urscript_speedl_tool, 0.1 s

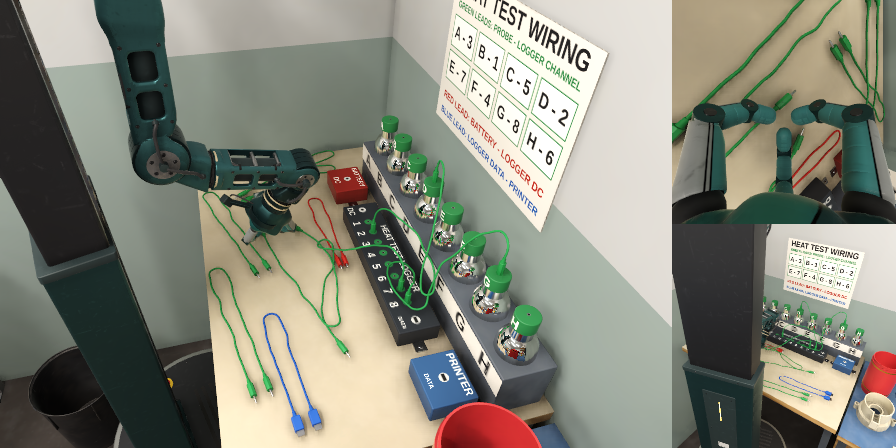R -160 759 867, -22 82 53, 63 -29 72, 20, tips 0 -19 137, 16 9 136, -16 9 136. Base. Camera 797, 1 65 76, 100 -1 0

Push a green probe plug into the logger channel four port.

speedl(in_tool([0.013, 0.004, 0.068, 0.00, 0.00, 0.00]), a=5)
rq_move(220)
set_thumb([0.000, 0.000, 0.000])
set_index([0.000, 0.000, 0.000])
set_middle([0.000, 0.000, 0.000])
set_base([0.000, 0.000, 0.00])
